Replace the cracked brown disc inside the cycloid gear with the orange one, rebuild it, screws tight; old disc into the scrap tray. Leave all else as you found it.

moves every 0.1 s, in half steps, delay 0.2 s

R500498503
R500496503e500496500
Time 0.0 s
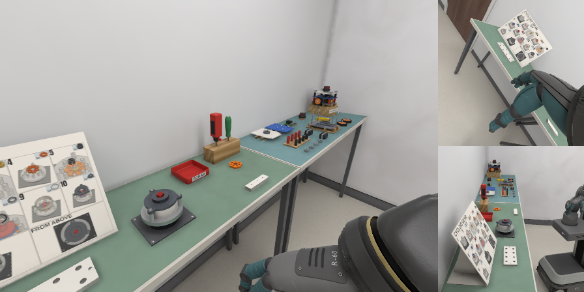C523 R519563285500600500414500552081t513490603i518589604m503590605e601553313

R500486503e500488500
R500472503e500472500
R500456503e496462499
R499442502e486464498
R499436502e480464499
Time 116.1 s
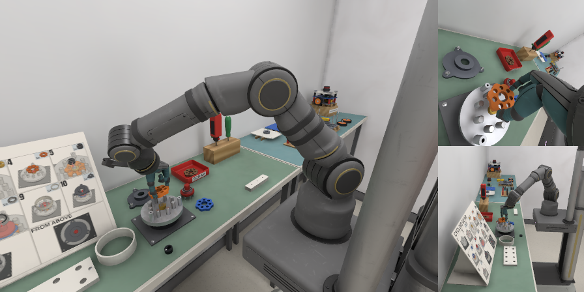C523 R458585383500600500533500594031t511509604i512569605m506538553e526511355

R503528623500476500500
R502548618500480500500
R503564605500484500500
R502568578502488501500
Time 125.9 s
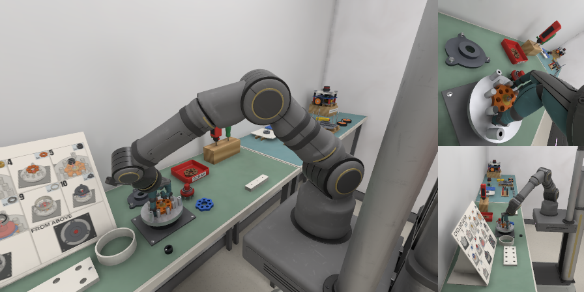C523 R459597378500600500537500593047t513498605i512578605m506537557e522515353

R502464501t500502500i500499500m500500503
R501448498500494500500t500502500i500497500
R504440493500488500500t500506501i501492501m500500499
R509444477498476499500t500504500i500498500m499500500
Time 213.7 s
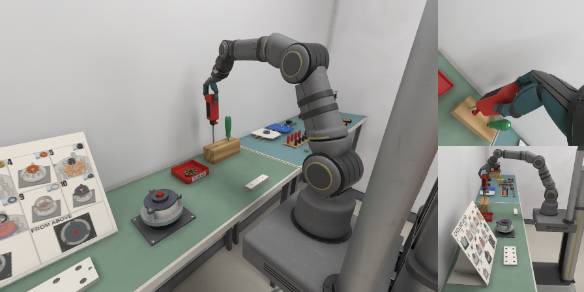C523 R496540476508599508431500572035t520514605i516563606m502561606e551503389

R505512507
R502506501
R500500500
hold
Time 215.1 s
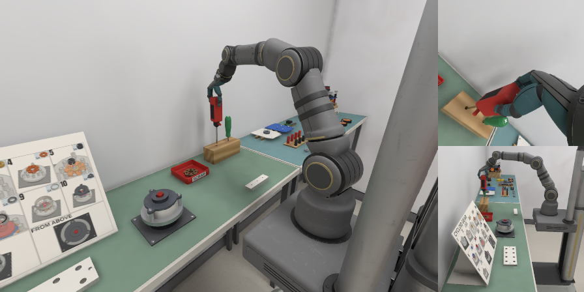C523 R498543480509599508432500574036t519514605i516562605m502561606e551504390

R498506499
R500508500
R500508500
R500506500
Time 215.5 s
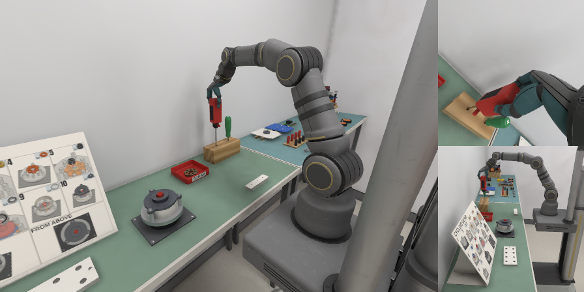C523 R497545479508599508432500574036t519514605i516562605m502561606e551503390

hold
hold
hold
R503516500500494500500
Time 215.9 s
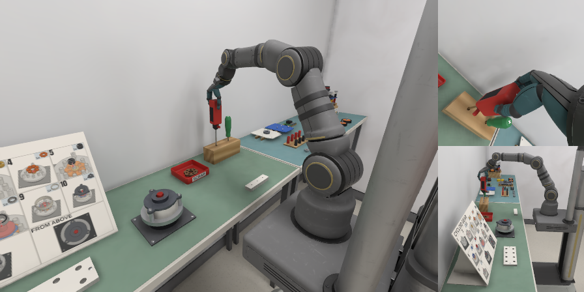C523 R497546479508599508432500574036t519514605i516562605m502561606e551503390

R501532498500490500500
R501548498500484500500t499523494i501485496m501492497
R500554500500480500500
R500556500500480500500
R502550501500482500500
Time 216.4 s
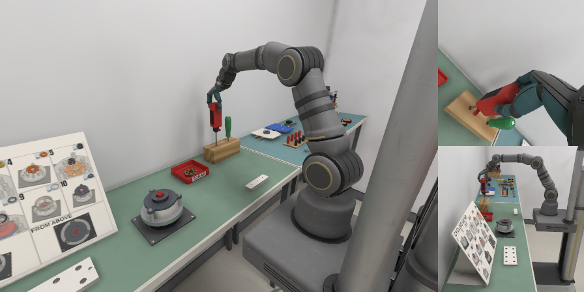C523 R497552479507599508428500569036t519513605i517562605m502561606e552504390

R500536500
R500524500t500518497i500489498m500494498
R500512500t500506499i500496499m500498499
Rt500499500i500501500m500501500
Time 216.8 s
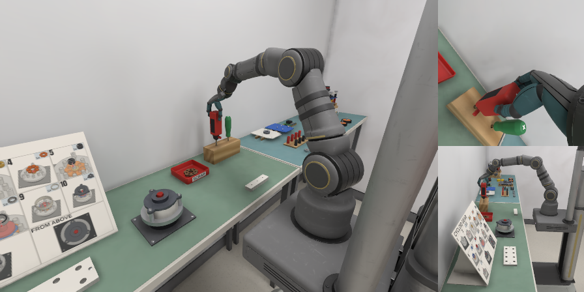C523 R497560479507599509422500562036t519513605i517562605m502561605e552504392

Ri500501500m500501500
Rt499499500i500502500m500502500
Rt500498500i500502500m500503500
Rt499495500i500506500m500507500
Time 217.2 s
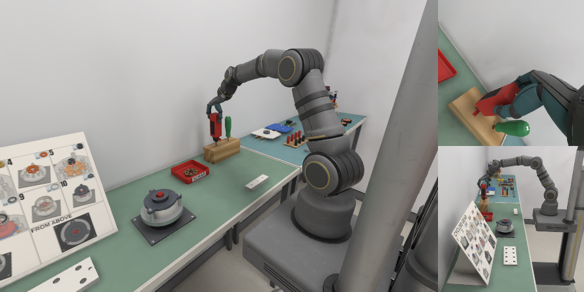C523 R497561479507599509422500562040t519511605i517564605m502563605e552504392

Rt496491500i500510500m501511500
Rt495493500i500509500m501510500
hold
R502496501t497498500i500503500m501503500
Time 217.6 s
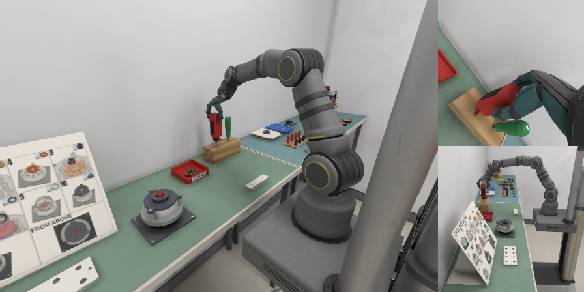C523 R497561479507599509422500562057t516504605i517573606m503573605e552504392

R502480501m500502500
R502458501t499497500i500504500m500504500
R500432500m500503500
R503416497t499497500i500504500m500504500
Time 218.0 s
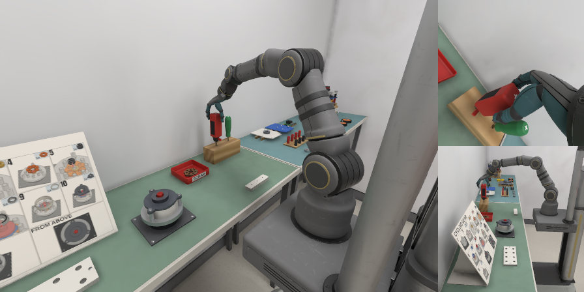C523 R497558479507599509422500562063t513501605i517577606m503577605e552504392

R508422488t500497500
R515440476t500496500i500504500m500504500
R523464464
R528478458t500497500i500503500m500504500
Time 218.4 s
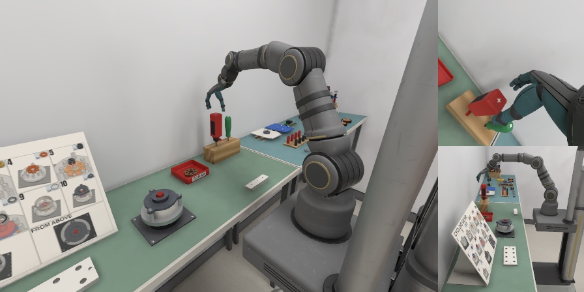C523 R498546478507599509422500562072t513497605i517582606m503581606e553503390

R529486457i500502500
R525490461t500498500
R518494473
hold
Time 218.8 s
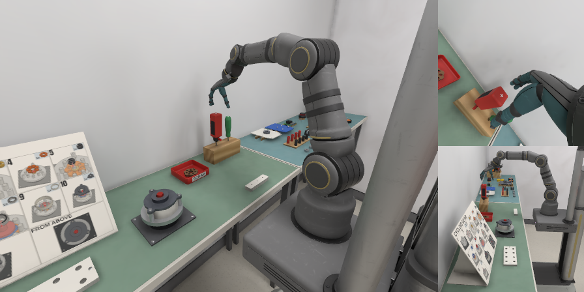C523 R503543470507599509422499562079t513494605i517585605m503585606e558499382

hold
hold
hold
hold
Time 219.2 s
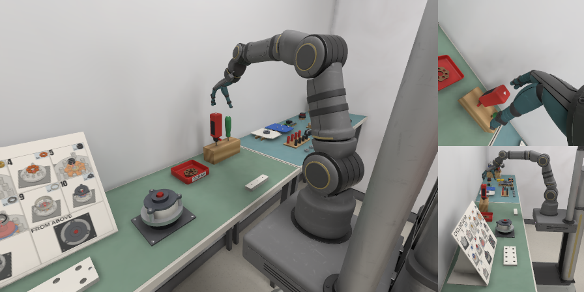C523 R504542469507599509422500562080t513493604i517585605m503585606e558498381

hold
hold
hold
hold
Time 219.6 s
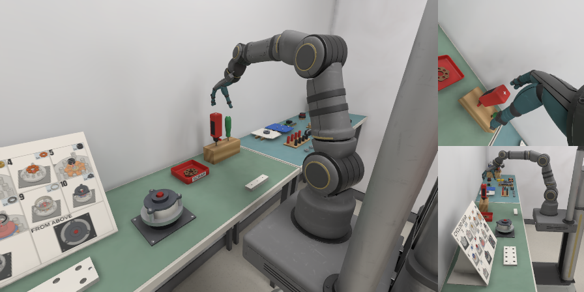C523 R504542469507599509422500562080t513493604i517585605m503585606e558498381

hold
hold
hold
hold
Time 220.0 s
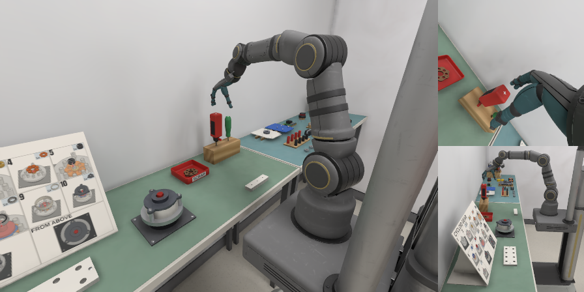C523 R504542469507599509422500562080t513493604i517585605m503585606e558498381

done
